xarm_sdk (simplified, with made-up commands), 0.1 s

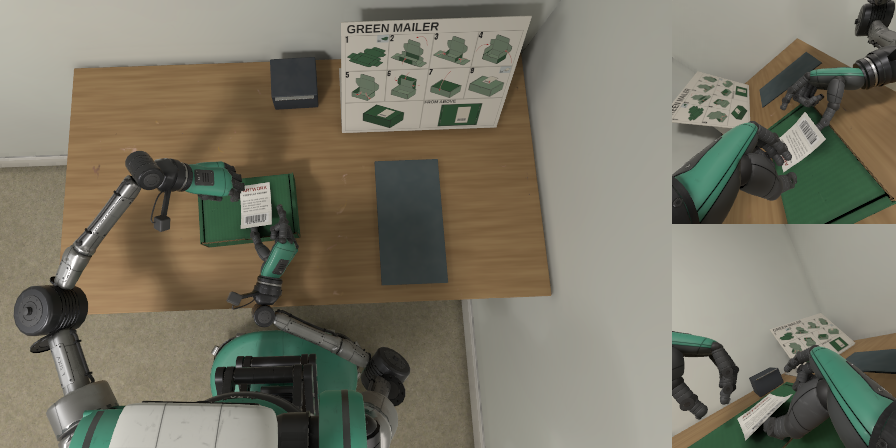R 526 -42 910, 92 32 -25, 40 -78 48, 48, tips 15 4 124, 15 91 126, 6 43 74, -10 40 66, -21 39 59. L 577 51 935, 0 0 -100, -8 100 0, 17, tips 15 -31 125, 21 -63 125, 4 -63 125, -12 -64 122, -27 -65 109. Base. Camera 324 -196 1928, 18 -1 -98, -3 -100 0
right.set_servo_cartesian([526.0, -41.6, 909.8, 117.3, -57.5, 85.5])
right.set_gripper_position(428)
right.move_thumb(14.8, 3.6, 124.1)
right.move_index(14.9, 90.6, 125.5)
right.move_middle(6.2, 43.2, 74.4)
right.move_ring(-9.8, 39.9, 65.9)
right.move_little(-21.4, 39.2, 59.2)
left.set_servo_cartesian([577.4, 51.3, 934.7, -179.9, 0.0, -175.5])
left.set_gripper_position(150)
left.move_thumb(15.2, -30.8, 124.9)
left.move_index(21.1, -62.6, 125.4)
left.move_middle(4.0, -62.8, 125.5)
left.move_ring(-12.4, -63.6, 121.9)
left.move_little(-27.2, -65.5, 109.1)
base.move(0.0, 0.0, 0.0)

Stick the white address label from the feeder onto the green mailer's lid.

right.set_servo_cartesian([524.8, -41.5, 905.5, 118.0, -56.5, 85.3])
right.set_gripper_position(425)
right.move_thumb(14.9, 3.9, 124.2)
right.move_index(15.0, 90.5, 125.3)
right.move_middle(6.1, 43.2, 74.4)
right.move_ring(-9.8, 40.4, 65.9)
right.move_little(-21.3, 39.0, 59.1)
left.set_gripper_position(151)
left.move_thumb(15.2, -30.4, 125.0)
left.move_index(21.1, -62.6, 125.5)
left.move_middle(4.1, -62.3, 124.7)
left.move_ring(-12.4, -63.7, 121.8)
